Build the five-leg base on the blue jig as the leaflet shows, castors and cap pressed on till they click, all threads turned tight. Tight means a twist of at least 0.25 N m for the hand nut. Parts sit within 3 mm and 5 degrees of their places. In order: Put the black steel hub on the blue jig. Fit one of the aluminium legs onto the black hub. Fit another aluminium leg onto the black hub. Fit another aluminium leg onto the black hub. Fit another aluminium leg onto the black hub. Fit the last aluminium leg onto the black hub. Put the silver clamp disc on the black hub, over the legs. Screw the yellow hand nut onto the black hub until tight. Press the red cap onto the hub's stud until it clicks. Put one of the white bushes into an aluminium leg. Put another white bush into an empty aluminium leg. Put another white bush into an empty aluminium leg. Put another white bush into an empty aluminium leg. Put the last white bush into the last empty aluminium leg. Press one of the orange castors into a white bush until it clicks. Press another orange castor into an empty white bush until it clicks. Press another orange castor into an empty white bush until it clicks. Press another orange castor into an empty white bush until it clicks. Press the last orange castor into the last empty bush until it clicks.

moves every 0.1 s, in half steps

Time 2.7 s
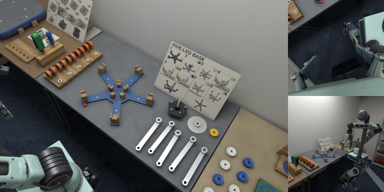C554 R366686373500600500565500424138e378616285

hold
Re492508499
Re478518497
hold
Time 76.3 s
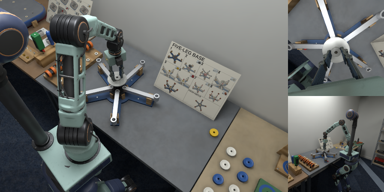C554 R470731454500600500585500553037e446607390

R503506498
R502508499
R500512500
R500520500
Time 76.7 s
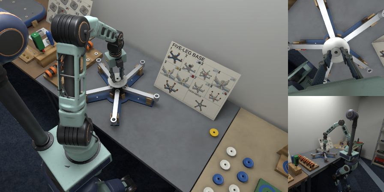C554 R471734454500600500585500553037e446608391

R500524500
R502526499
R500528497
R502530496
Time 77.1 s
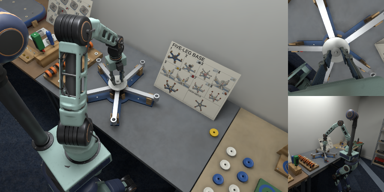C554 R470741454500600500585500553037e447610394

R502528496
R502522496
R503514498
hold
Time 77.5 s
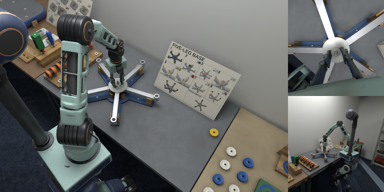C554 R470745454500600500585500553037e448612397

hold
hold
R500502497500500500513
hold
R502500499
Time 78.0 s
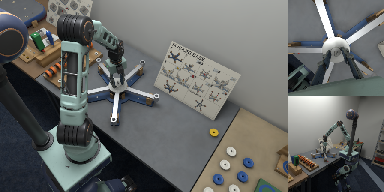C554 R471746454500600500585500553048e448612397

hold
hold
hold
R500478500
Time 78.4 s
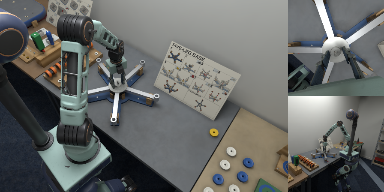C554 R471745454500600500585500553050e448612397

R506454498500500500513e489482476
R526432488500502500500
R550428477500504500500
R584458461500506500500
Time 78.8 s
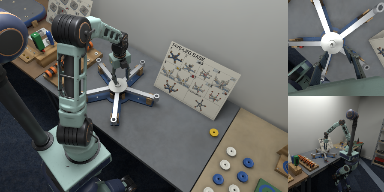C554 R478731450500600501586500551063e448607389

R610494449497508500500
R619512445497508500500
R622514445500506500500
R619512445500506500500
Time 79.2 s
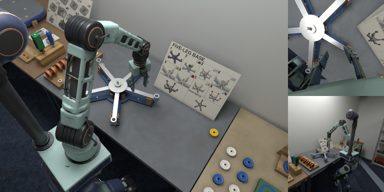C554 R504733438499600500589500546063e458607387

R619512445499508498500
R617514446500508497500e550518507
R617516446500508497500e553522507
R617518446499508498500e560528507
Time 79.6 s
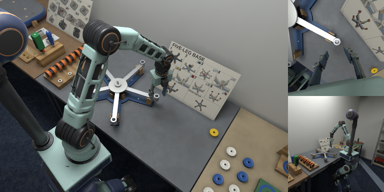C554 R530736425500600500591500541063e470611388

R619520445500508500500e566532505
R617522446502508499500
R616524447500508497500
R614524446500506497500
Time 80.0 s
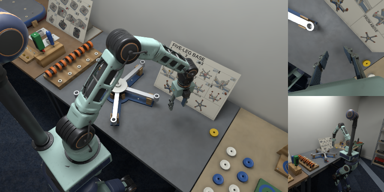C554 R555741413499600499593501536063e486619388

R617524446500506497500
R617524446500508497500
R617524446500508497500
R617524446500508497500e574572481
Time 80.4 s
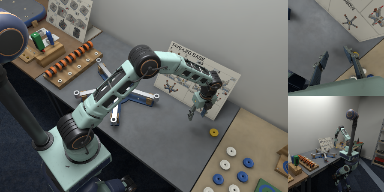C554 R581747400500600500595501531063e503632385

R616524447500508497500e573582480
R610524449500506497500
R596524455500506497500
R561528471
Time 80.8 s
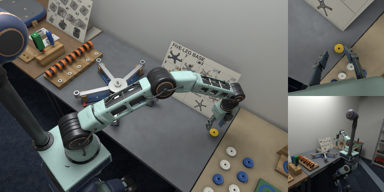C554 R601751390500600499596501526063e519652378

R529532488
R510520500
hold
hold
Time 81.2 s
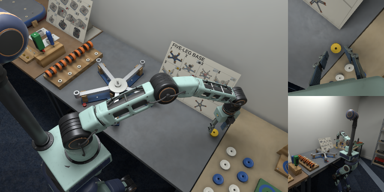C554 R605756388500600499597500526063e522658377

R498498501500502500500
hold
hold
R500516500
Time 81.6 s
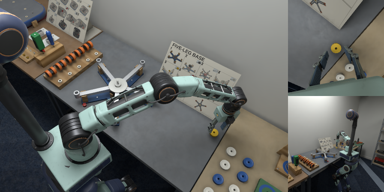C554 R605756389500600499597500525063e522657377

R501530502
R501540502500498500500
R501538502
R500532500
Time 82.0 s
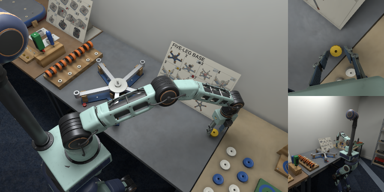C554 R605764389500600499597500526063e523662377

R500524500
R500514500
hold
hold
